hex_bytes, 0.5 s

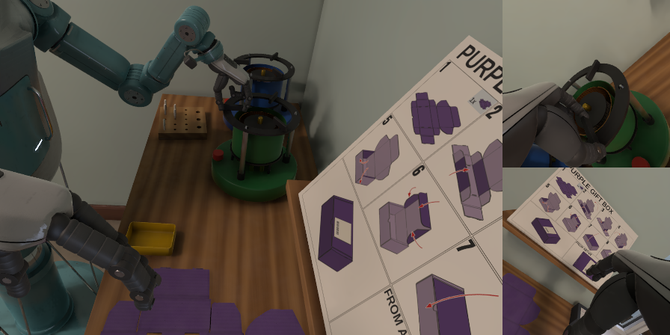R -113 265 161, 29 96 -3, 95 -29 -11, 96, tips 15 -12 123, 21 106 124, 4 106 125. L -4 473 828, -1 100 0, -100 -1 -7, 26, tips 16 -21 124, 15 -80 125, 6 -44 71. Base. Camera 710, 6 63 77, 100 -10 0

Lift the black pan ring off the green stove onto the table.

8008008008008008000008008008008008008008008008008258CF5618047F99F5E5F7F481380E8088117E38007FF7CA800800800
